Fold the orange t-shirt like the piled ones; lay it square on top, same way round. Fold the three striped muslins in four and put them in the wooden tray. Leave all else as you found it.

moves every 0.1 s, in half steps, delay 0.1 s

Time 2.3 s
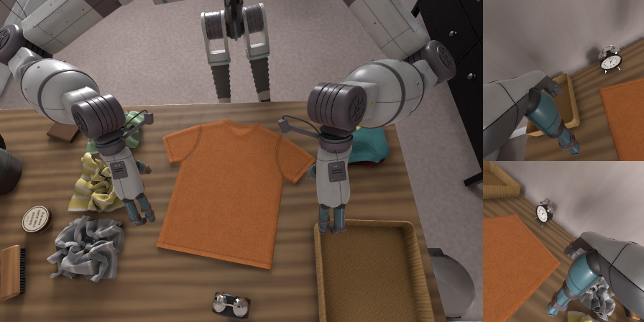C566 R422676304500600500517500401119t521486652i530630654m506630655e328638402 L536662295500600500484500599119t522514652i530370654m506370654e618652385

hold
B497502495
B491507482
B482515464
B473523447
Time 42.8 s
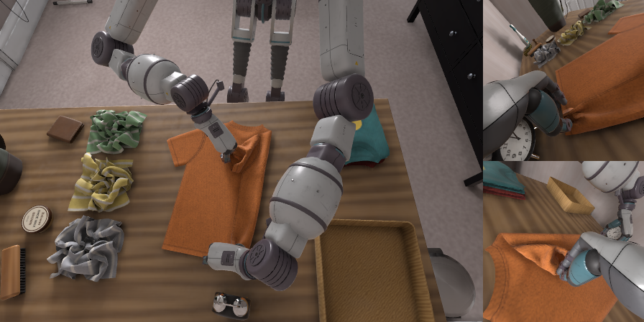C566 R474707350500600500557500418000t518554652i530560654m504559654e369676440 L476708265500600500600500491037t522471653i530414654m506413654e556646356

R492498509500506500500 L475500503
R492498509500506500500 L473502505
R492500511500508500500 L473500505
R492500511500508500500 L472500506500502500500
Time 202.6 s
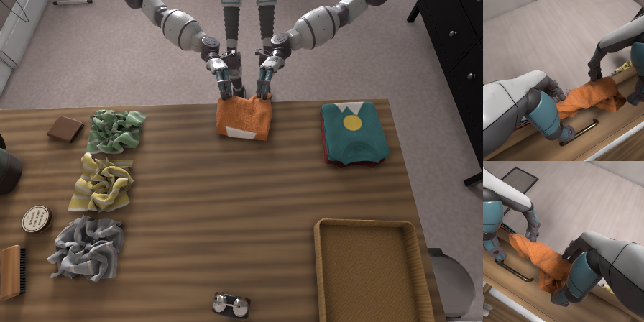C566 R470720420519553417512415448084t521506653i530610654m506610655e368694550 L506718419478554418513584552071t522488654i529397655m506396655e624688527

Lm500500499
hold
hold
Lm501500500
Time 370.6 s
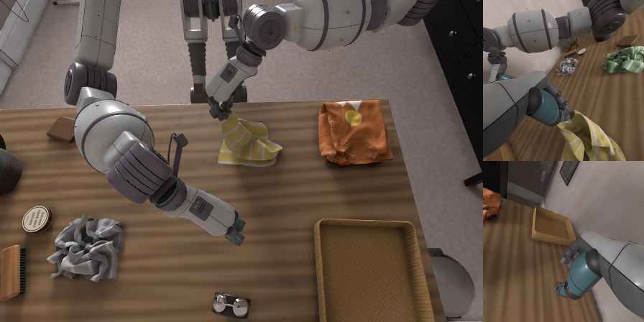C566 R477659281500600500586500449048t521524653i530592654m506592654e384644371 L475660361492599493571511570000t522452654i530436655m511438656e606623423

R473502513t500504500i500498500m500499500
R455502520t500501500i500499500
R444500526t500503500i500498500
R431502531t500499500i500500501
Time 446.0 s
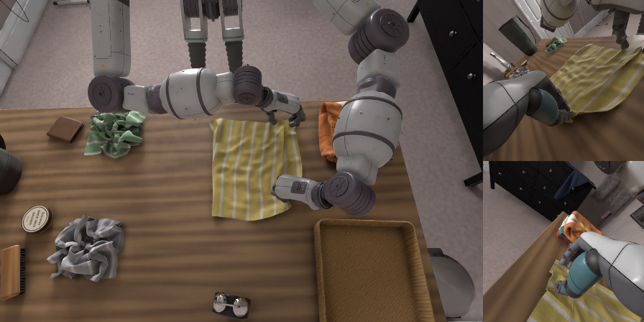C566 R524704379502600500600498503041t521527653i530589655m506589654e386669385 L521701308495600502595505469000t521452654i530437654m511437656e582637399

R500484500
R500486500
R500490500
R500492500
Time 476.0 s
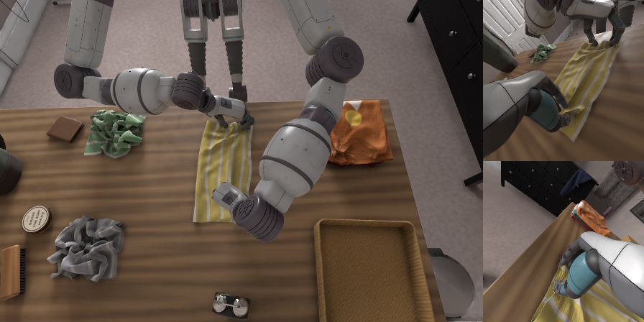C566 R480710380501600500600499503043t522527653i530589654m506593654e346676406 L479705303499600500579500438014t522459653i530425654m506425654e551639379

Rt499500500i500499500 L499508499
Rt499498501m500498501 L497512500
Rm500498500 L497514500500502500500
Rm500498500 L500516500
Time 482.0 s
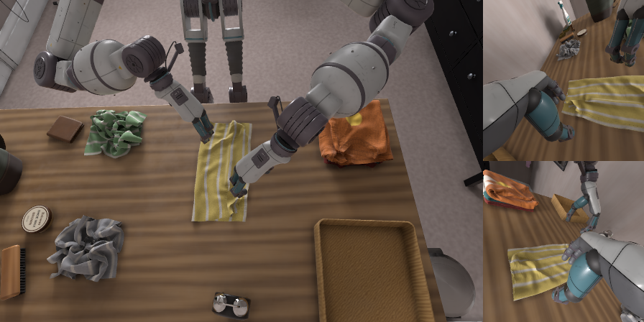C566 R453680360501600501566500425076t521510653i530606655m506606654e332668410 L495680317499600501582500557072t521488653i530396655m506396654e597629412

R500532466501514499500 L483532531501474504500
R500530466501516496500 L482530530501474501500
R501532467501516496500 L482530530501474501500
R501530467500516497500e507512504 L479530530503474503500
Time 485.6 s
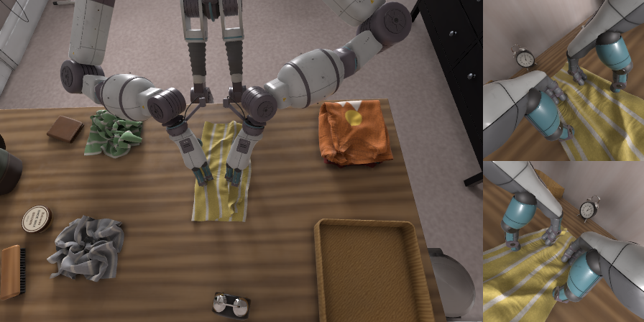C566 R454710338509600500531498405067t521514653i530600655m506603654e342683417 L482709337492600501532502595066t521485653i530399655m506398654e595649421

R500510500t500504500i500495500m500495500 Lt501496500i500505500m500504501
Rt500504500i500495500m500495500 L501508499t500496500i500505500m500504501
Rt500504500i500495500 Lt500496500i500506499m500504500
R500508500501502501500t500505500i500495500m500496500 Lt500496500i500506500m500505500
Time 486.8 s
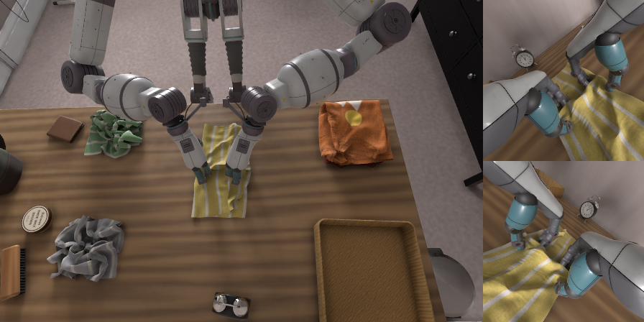C566 R455710338509600501530498405041t521525653i529581655m506593654e343683417 L482709337491600501532502595040t521474653i530419655m506409654e595649421

Rt500505500i500494500 Lt500495500i500505500m500505500
Rt500506500i500494500 Lt500495500i500505500
Rt500506500i500493500 L501508499t500495500i500506500m500504501
Rt500506499i500493499 Lt500494500i500506500m500504501
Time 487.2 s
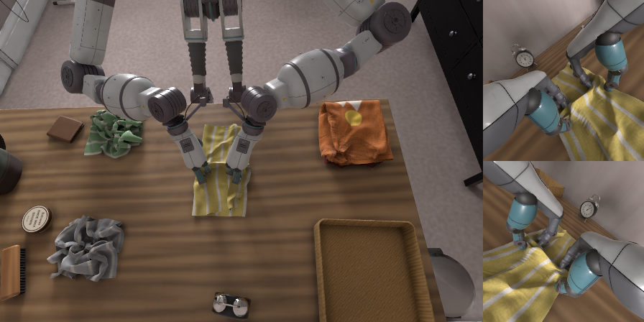C566 R455710338508600501530499405035t521529654i529575655m506594654e343683417 L482709337492600501532502595030t521470653i530425655m506414654e595649421

Rt500506499i500492499 Lt500494500i500506500m500505500
R499508499i501492499 Lt500494500i500506500m499505500
Rt500504500i501492499 Lt500494500i500507500m499505500
R500508500i500497499 Lt500494499i500507499m500505500
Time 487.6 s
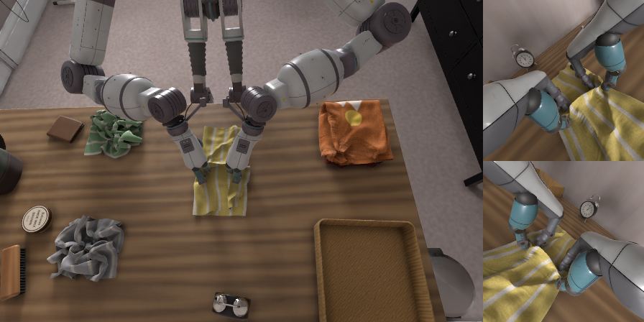C566 R455710338509600501530499405027t521535653i529570656m506593654e343683417 L482709337492600501532502595020t521465654i530431655m506418654e595649421

Rt500503500 Lt500493499i500506498m500505500
R500510500t500504500 Lt500494500i500504499m500505501
Rt500504500 L503506500t500497500m500504500
Rt500504500 Li500502499m500501500
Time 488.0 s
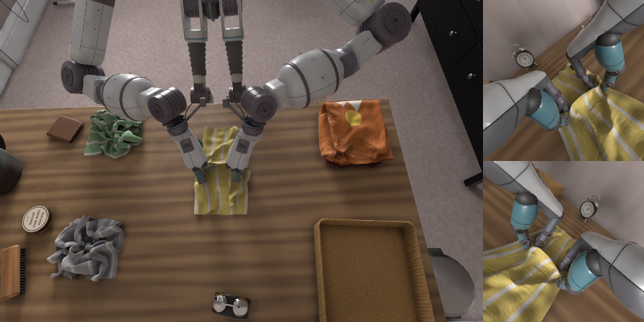C566 R455710338509600501530499405023t521537653i530568656m506593654e343684417 L482709337491600501532502595009t521460654i530437655m506423654e595649421

Rt500505500 Lt502482494i499513495m500505498
Rt500505500 Lt503469488i498521491m500509496
Rt500505500 Lt505460483i498525488m501512495
Rt500506500
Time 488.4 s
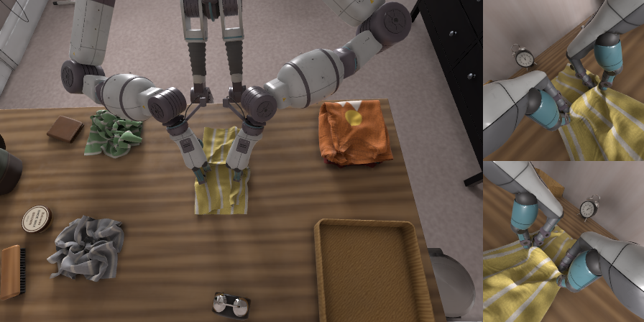C566 R455710338509600501530499405019t522541654i530569656m506593654e343684417 L482709337491600501532501595004t522458654i530439654m506428653e595649421

Rt500506499 L501506499
Rt500506499 Lt505461483
Rt501513496i500489496m500496500 Lm500506498
Rt502525490i499480492m500492499 Li498526487
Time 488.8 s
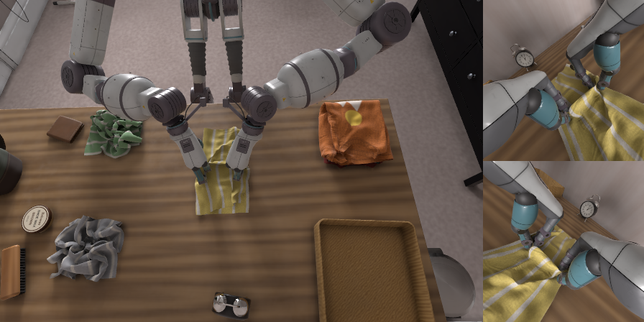C566 R455710338509600501530499405014t522546654i530568655m506593654e343684417 L482709338491600502532501595001t521457653i530438655m507433651e595649421

Rt504534483i498473487m500488497 Lt505461483
Rt504533484 Lm500506497
Rt504533484i498472487
Lm500506497
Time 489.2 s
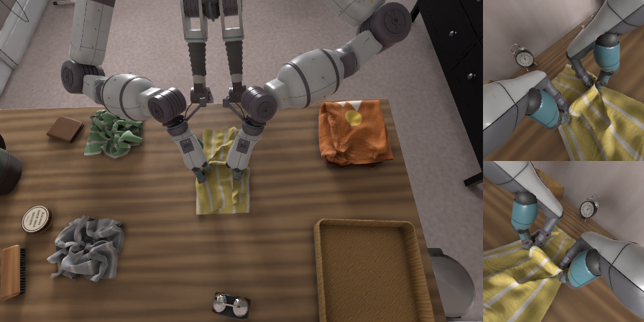C566 R454710338509600501530498405003t522551652i531567655m506582651e343684417 L482709337491600501532501595000t521455653i530437655m506433652e595649421

hold
Rt505533484i498471487m500498500
R499508499
R499506499t505534484i498471487m500497500 L501504499
R499504499i498471487
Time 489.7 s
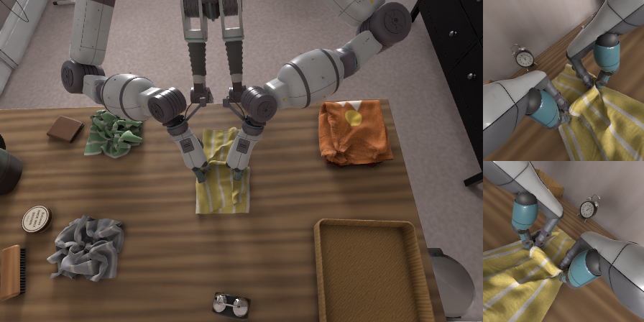C566 R455710338509600501530498405003t521551652i530567656m506581652e343684417 L482709337491600501532501595000t521455653i530437655m506434651e595649421

Ri497470486m500497499
Rt506535484
Rm500497499
hold
Ri496469486
Rt505535483
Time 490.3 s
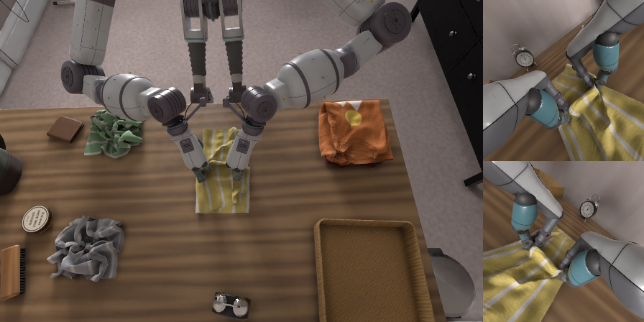C566 R455710338509600501530499405001t521552652i531567656m506580652e343683417 L482709337491600502532501595000t521455653i530437655m506434651e595649421

Rm500496499
Rt506536483
Ri496470486
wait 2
R499502501 L501500499
R499498501 L501494499
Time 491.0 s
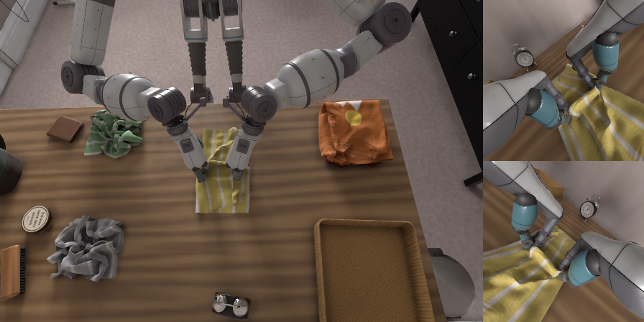C566 R455709338509600501530499405001t520552653i531566656m506579652e343683417 L482709337491600502532501595000t521455653i530437655m506434651e595649421

R499490499 L501488499
R499482499 L501480499
R500476500t507536483m500497499 L501476499
R500474500 L503474500
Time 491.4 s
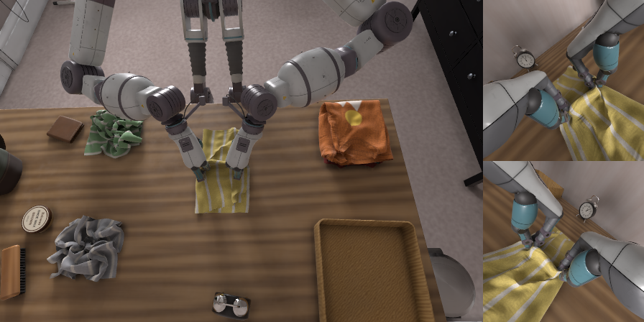C566 R454707338509600501530499405000t519553652i531566656m506578652e343683416 L482706337491600501532501595000t522455653i530436655m506435651e595648421

R500472500m500497499 L501474501
R500472500 L500472500
R500474500 L500472500
R500474500 L500472500
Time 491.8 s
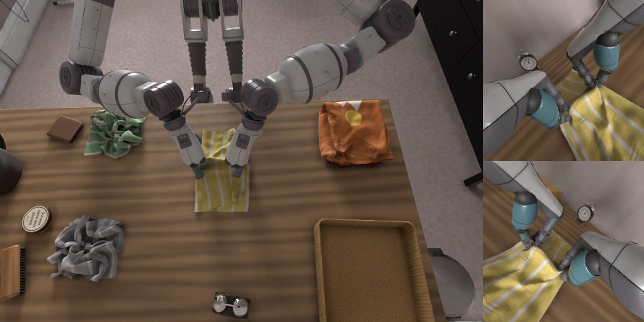C566 R455702338509600501530499405000t518553652i531566656m506578652e343682414 L482701337491600501532501595000t522455653i530436655m506435651e596646420

R500474500 L500474500
R500474500 L500474500
R499474499e497486486 L501476499e503484494
R499476499 L501478499
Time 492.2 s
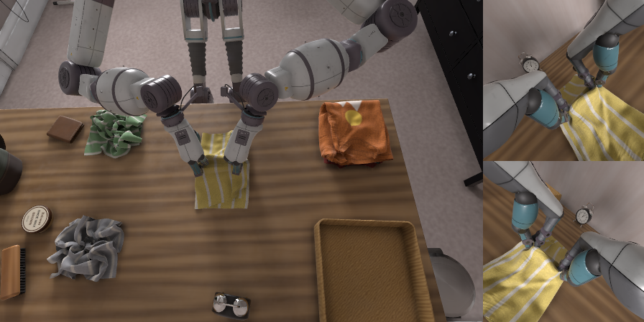C566 R455696338509600501530499405000t517554652i531566656m506578652e344680412 L482696337491600501532501595000t522455653i530436655m506435651e596644420

R499482499m500497499 L500482500
R500490500 L500488500m500505498
R500494500
Lt505462483
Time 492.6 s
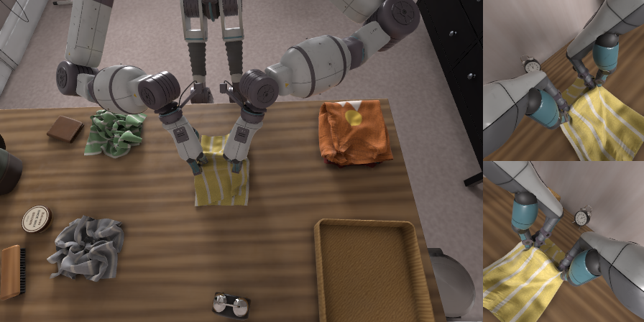C566 R455693338509600501530499405000t516555652i531566656m506578652e344678410 L482692337491600502532501595000t522455653i530436655m506435651e597642419

hold
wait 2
R500490500 L500490500
R499480499 L500480500
R499466499 L501466499
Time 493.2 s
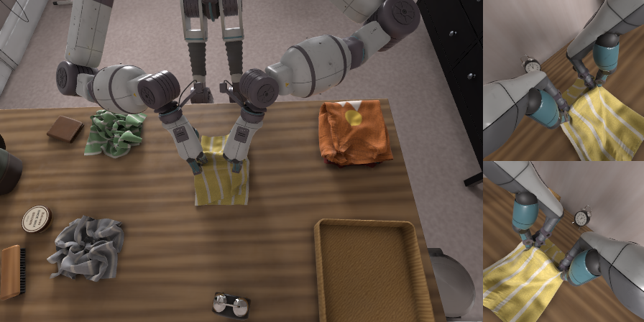C566 R455692338508600502530499405000t516555652i531566656m506578652e344678410 L482692337491600502532501595000t522454653i530436655m506436651e597642418

R499458499 L501458499
R500448497 L501448496
R500442494 L500444497
R498442493501500501500 L500442494503498500500e500472483
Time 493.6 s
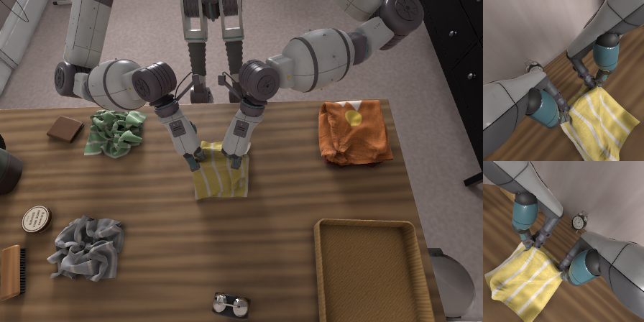C566 R455683338509600501530499405000t516555652i531566656m506578652e345676407 L482683337491600501532501595000t522454653i530436655m506436651e597639417

R500442492 L500440492
R500440486e509468467 L501442487
R501442482e511468466 L503444483
R502444477e512468464 L502444477
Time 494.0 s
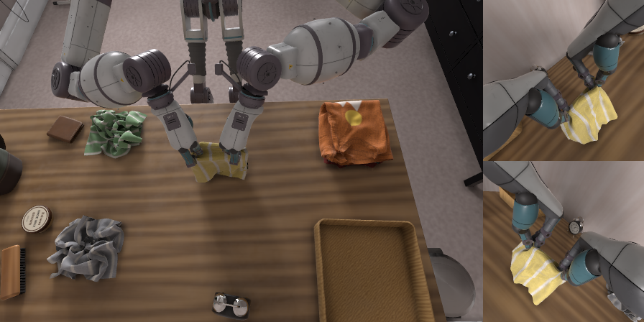C566 R455671336508600502530499405000t516555652i531566656m506578652e347671401 L482671335491600503531500595000t522454653i530436655m506436651e597634414

R502448475 L504448473
R502448469 L505448469
R502450466 L504452467
R504456467 L504456467
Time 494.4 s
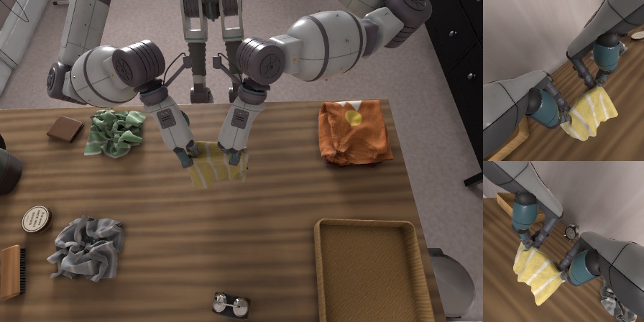C566 R455660330508600502530500405000t516555652i531566656m506578652e350665394 L483660330491600503531500595000t522454653i530436655m506436651e595630410

R504460470 L504460470
R502468477 L504468479
R501476484500500500500 L503478486
R500488492 L501488493
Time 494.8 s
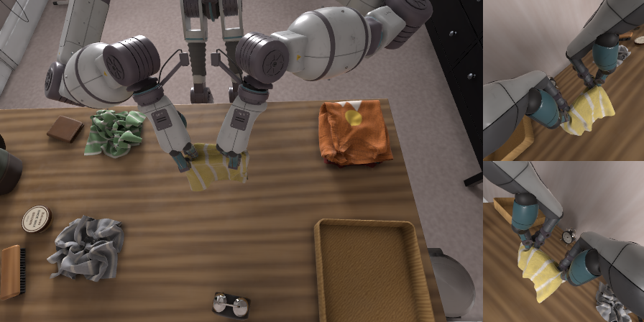C566 R456653325508600502530500405000t516555652i531566656m506578652e353660389 L483653324491600503531500595000t522454653i530436655m506436651e593627406

L501494496
hold
hold
hold
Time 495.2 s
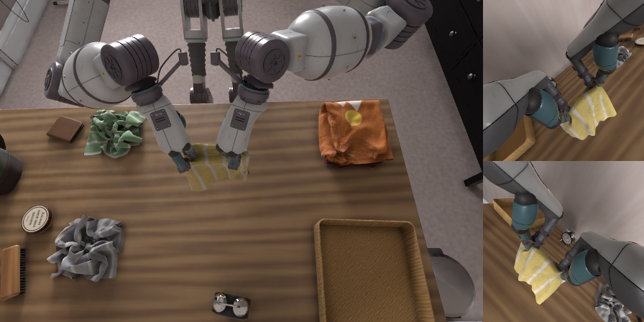C566 R456652324508600502531500405000t516555652i531566656m506578652e354659388 L483652324491600503531500595000t522454653i530436655m506436651e593627406

hold
hold
hold
B500501500
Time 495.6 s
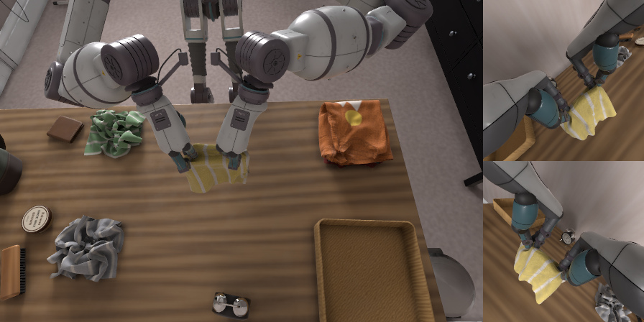C566 R456652324508600502531500405000t516555652i531566656m506578652e354659388 L483652324491600503531500595000t522454653i530436655m506436651e593627406

B501503500
B502506500
B503510500
B503514500
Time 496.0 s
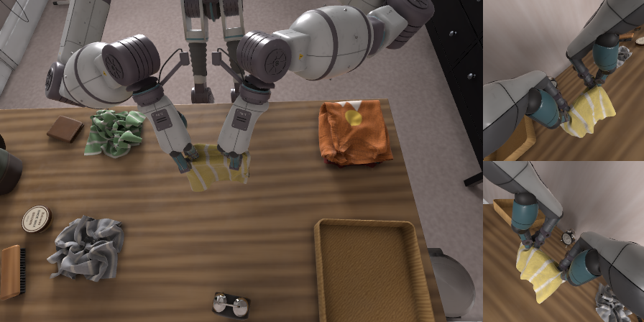C566 R457652324508600502531500405000t516555652i531566656m506578652e355659388 L484652323491600503531500595000t522454653i530436655m506436651e594627405

B504517500
B505520499
B506523499
B507526499
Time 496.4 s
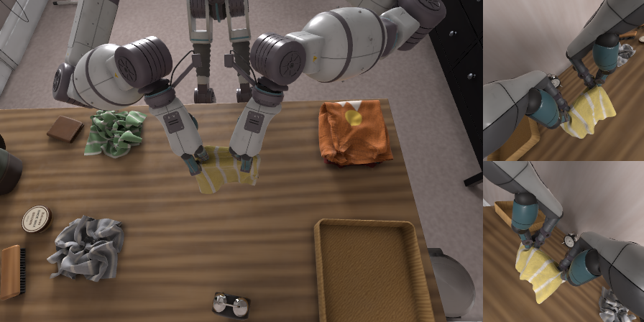C566 R464652322508600502530500405000t516555652i531566656m506578652e361659386 L491652321491600503531500595000t522454653i530436655m506436651e600627404

B508528500
B509531500
B509533500
B509536499
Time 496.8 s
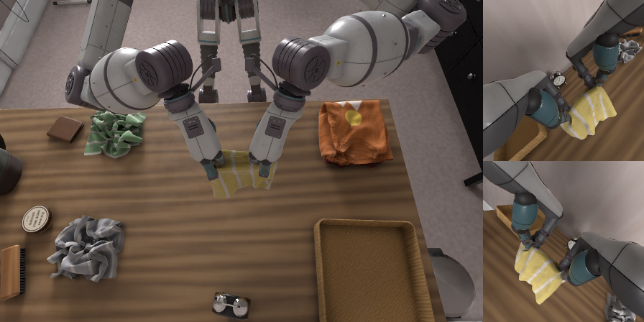C566 R476652319508600502530500405000t516555652i531566656m506578652e372659383 L503652318491600503531500595000t522454653i530436655m506436651e611627400

B510537499
B510539499
B511540499
B511542499
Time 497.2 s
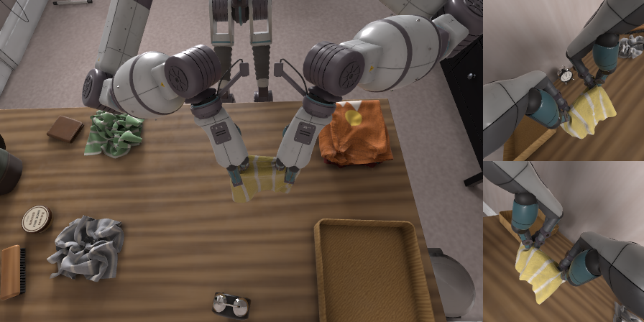C566 R490652315508600502530500405000t516555652i531566656m506578652e386659379 L517652314491600503532500595000t522454653i530436655m506436651e625627396

B512543499
B511543499
B511543499
B511543500
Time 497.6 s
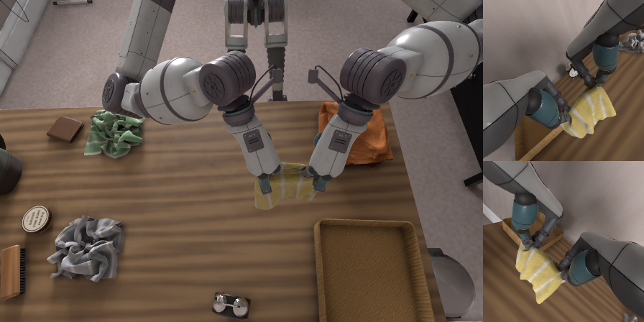C566 R507652310508600502530500405000t516555652i531566656m506578652e403659375 L534652309491600503532500595000t522454653i530436655m506436651e642627391

B512543500
B512542499
B511541499
B510540499
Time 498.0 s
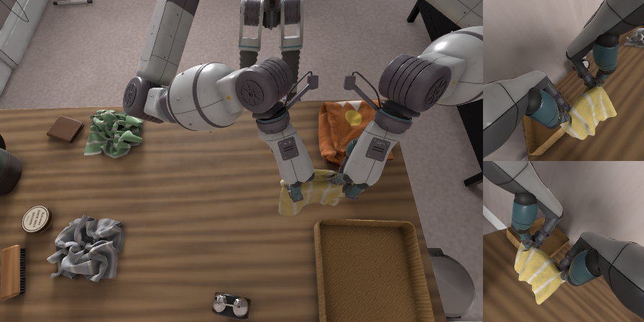C566 R523652305508600502530500405000t516555652i531566656m506578652e420659370 L551652304491600503532500595000t522454653i530436655m506436651e659627386

B510539499
B510538499
B510536500
B509533500
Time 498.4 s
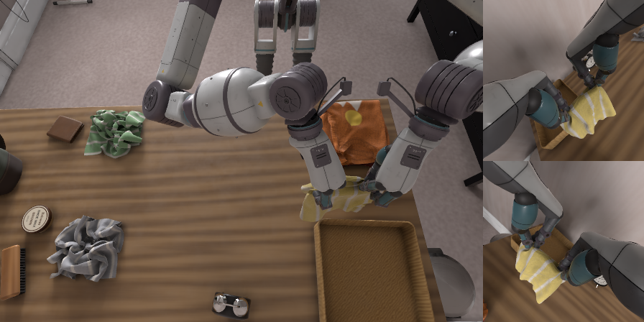C566 R537652302508600502529500404000t516555652i531566656m506578652e435659366 L564652301491600503532500595000t522454653i530436655m506436651e674627381

B508531499
B507528499
B507526499
B506523500
